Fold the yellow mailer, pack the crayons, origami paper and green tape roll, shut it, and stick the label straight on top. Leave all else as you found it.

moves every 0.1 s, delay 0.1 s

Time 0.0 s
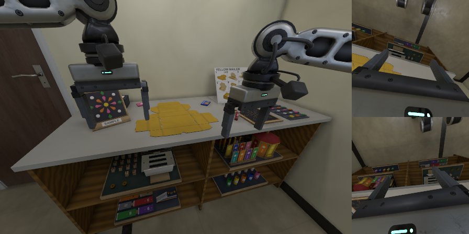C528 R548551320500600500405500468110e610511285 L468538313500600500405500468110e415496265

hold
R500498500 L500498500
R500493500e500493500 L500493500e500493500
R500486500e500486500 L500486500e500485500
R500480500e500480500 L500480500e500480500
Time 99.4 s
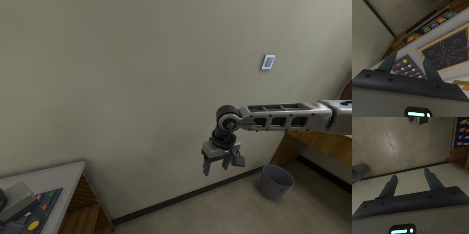C528 R537596322500600500405500468070e604530303 L412594278485599508452500412070e372531224

B570500500
B567500500
B564500499
B560500499
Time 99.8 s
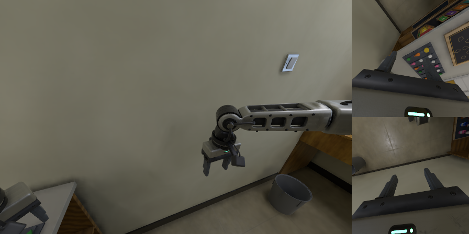C528 R537596322500600500405500468070e604530303 L412594278485599508452500412070e372531223

B555500499
B550500500
B544500500
B537500499
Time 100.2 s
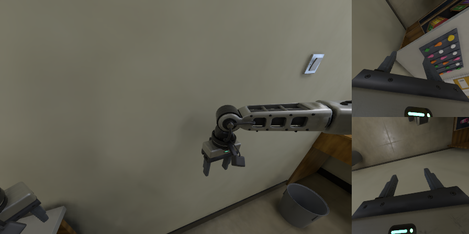C528 R537596322500600500405500468070e604530302 L412594278485599508452500412070e372531222

B530500499
B523500500
B515500500
B507500500
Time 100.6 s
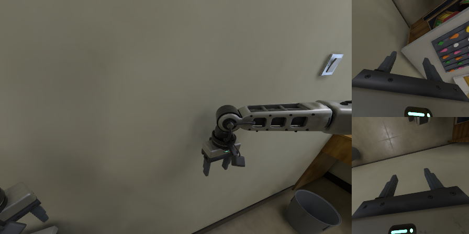C528 R537596322500600500405500468070e605530300 L412594278485599508452500412070e373531220

hold
hold
hold
hold
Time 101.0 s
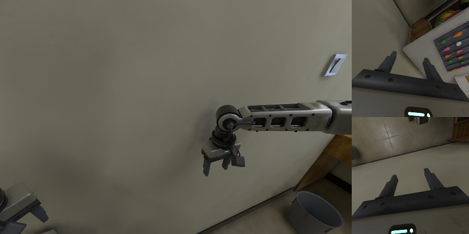C528 R537596322500600500405500468070e605530300 L412594278485599508452500412070e373531220

L476503492500494504500
L452505483501487509500
L441507478501484510500
L441506478501484510500
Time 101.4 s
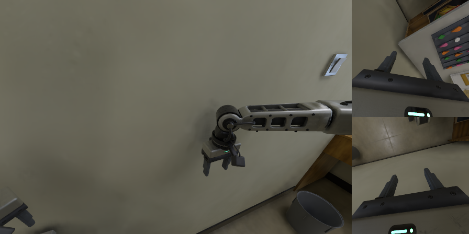C528 R537596322500600500405500468070e605530300 L399596274477597507463498407070e372535208

L441506479500484511500
L442506479501485511500
L442507479501485511500
L441507479501484511500
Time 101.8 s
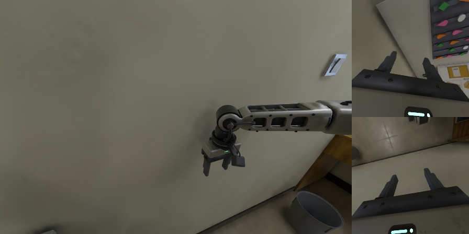C528 R537596322500600500405500468070e605530300 L374598265462592501486495401070e374539195

L441506479500484511500
L441506479501484511500
L442506480501485511500
L442506480501485511500
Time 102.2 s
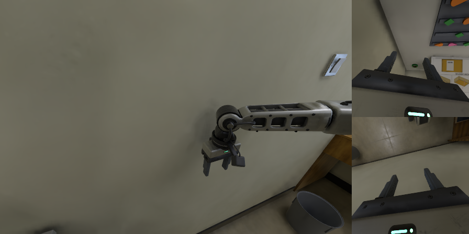C528 R537596322500600500405500468070e605530300 L348601256449585491510496401070e376540190

L442506480501484511500
L445505481501485510500
L466503489501491507500
L488501497
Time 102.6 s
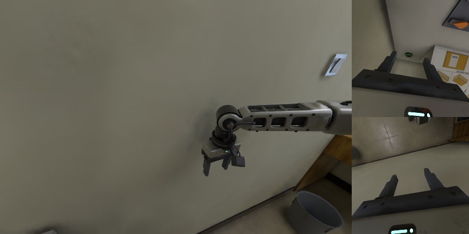C528 R537596322500600500405500468070e605530300 L325604247440577479532499405070e375540192

hold
hold
hold
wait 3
L501501501
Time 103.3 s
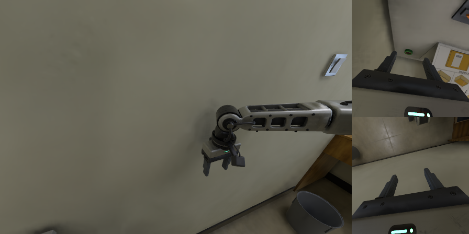C528 R537596322500600500405500468070e605530300 L324604247439577479532500405070e375540192

hold
L500500500
hold
L492504497500500500497
L477512491
